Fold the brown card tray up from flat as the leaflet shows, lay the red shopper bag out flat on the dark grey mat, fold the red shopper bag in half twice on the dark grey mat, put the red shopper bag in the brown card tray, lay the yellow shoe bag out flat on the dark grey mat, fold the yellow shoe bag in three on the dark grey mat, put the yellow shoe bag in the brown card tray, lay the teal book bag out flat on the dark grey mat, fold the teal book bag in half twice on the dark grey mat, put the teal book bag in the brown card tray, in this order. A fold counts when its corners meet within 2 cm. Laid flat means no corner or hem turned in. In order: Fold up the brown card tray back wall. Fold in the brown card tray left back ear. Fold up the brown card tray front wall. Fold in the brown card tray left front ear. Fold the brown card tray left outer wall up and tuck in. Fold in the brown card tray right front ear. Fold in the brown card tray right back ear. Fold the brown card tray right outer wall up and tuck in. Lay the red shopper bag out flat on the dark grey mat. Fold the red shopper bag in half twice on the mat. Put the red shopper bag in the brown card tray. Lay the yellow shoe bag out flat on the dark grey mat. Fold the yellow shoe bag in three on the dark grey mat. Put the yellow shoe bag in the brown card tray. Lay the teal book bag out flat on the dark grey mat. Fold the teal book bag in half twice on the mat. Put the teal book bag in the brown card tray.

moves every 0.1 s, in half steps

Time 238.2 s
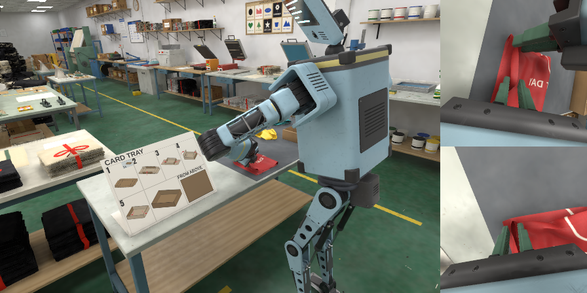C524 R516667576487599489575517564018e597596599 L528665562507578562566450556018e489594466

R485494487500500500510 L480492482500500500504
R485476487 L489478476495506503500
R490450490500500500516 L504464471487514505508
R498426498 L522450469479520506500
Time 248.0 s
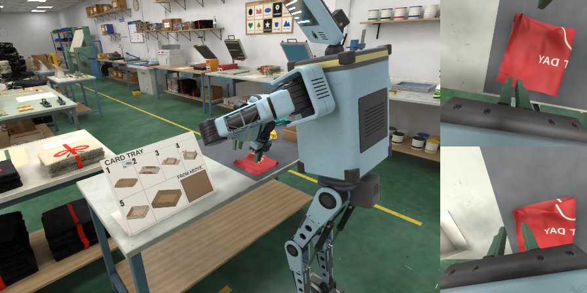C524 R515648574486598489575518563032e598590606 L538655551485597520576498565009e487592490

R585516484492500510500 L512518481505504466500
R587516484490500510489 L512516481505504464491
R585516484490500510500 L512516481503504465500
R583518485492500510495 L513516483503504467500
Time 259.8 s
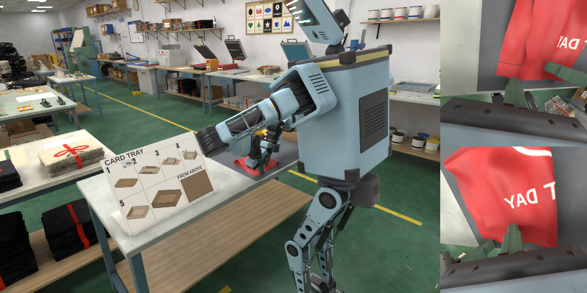C524 R551669562474594478572534561000e628609618 L543669543528593525571462560000e487592469

R513506514
R516506517
R518506517e515494513
R513506512
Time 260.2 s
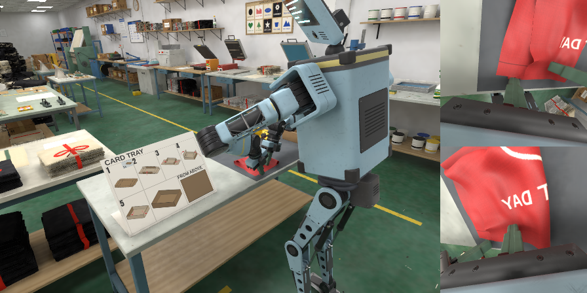C524 R553669564473594478572535560000e631609620 L543669543528593525571462560000e487592469

hold
hold
hold
R505480505 L500490500
R506456511 L498478500496500503500
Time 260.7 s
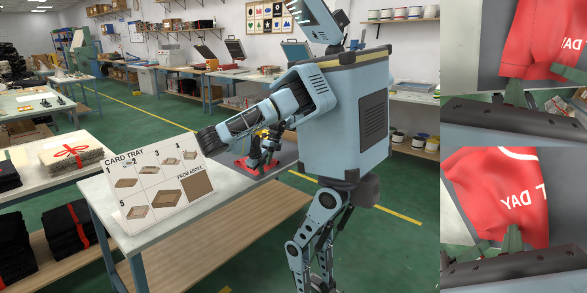C524 R554668565474594478572534560000e631608621 L543669543528593525571462560000e487592469

R507444523 L495478507492500510500
R512448540 L494486509483500518500
R518454556 L491494514477500525500e497504576
R522458565 L487500517472500532500
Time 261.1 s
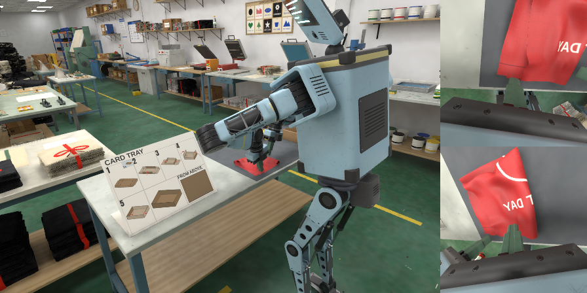C524 R556656573474594479572534560000e636601627 L542665545516598514574478563000e486592479

R522460569 L485500517470500535500
R519462563e541462530 L485500517472500532500
R512478538e524474519 L490510510482500520500
R503494514 L496522503
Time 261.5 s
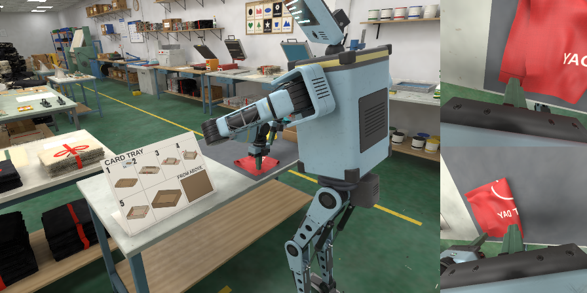C524 R561649586474594478572534560000e644594633 L539666549494600496576507565000e489594497

R500502500500500500500 L499524496
L500516500
hold
L502504500
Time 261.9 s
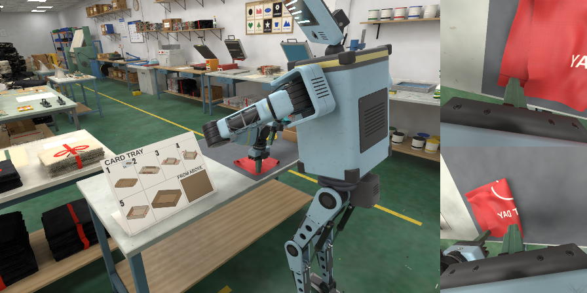C524 R561649586474594478572534561000e644594634 L539669548494600495576507565000e490596497

hold
hold
L505502505
L512502510
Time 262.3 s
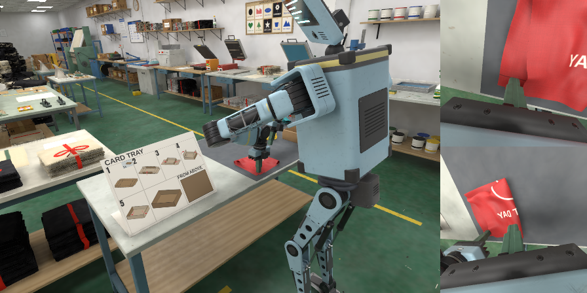C524 R561649586474594478572534561000e644595634 L539669549494600496576507565000e490596497

L515502511
L515502511
L515502513
L517502513
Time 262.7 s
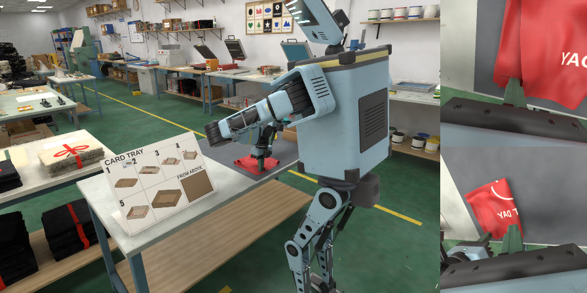C524 R561649586474594478572534561000e644595634 L542669551494600495576507565000e492597501

L517502513
L515502513
hold
hold
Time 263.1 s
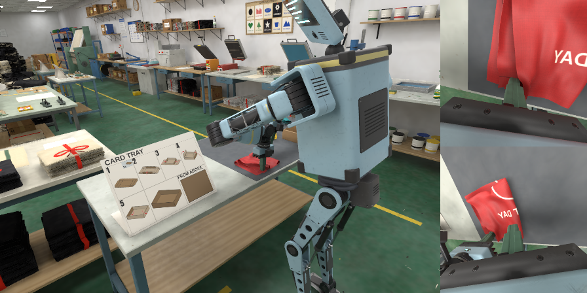C524 R561649586474594478572534561000e644595634 L545669553494600495576507565000e494598504

hold
hold
L495502495
L488502490
L481502488e489488484
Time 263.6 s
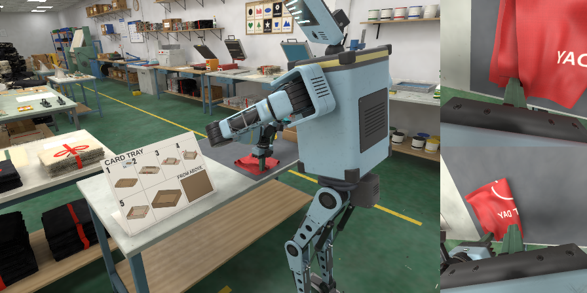C524 R561649586474594478572534560000e644595634 L544669552495600496576507565000e493598502

L479502486
L481502486
L483502487
hold
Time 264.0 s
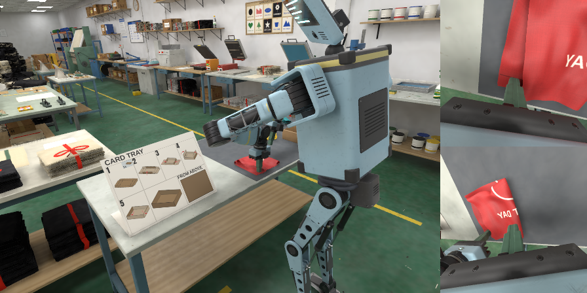C524 R561649586474594478572534561000e644595634 L539669550495600496576507565000e491596498

L495502497
hold
hold
L497488496
L495472495502500502500
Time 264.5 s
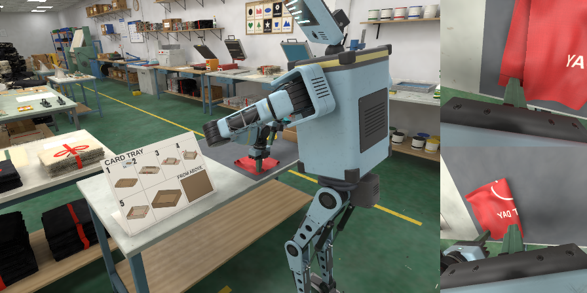C524 R561649586474594478572534560000e644595634 L539668549495600496576507565000e490595498

L493464495510502500500
L493464495518502500500
L491464496529502500500
L491466496533502499500
